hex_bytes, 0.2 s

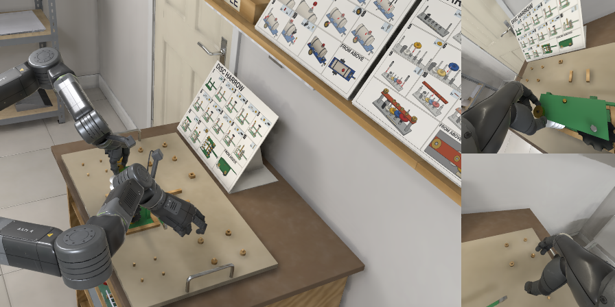R -28 1006 1127, 12 91 40, 95 1 -30, 69, tips 15 5 124, 24 89 125, 6 89 125, -10 41 66, -21 39 60. L -233 1005 1349, 1 100 0, -36 0 -93, 12, tips 15 -28 124, 15 -67 126, 6 -43 74, -10 -40 66, -21 -39 60. Base. Camera 1157, 5 56 82, 100 -9 0

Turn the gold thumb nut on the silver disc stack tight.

8008008008008008004698008008008008008008008008008008008008008008007FC7F47F78017FBA16E7E7FF7F380D7FF811803800800800800800800800800800800800800
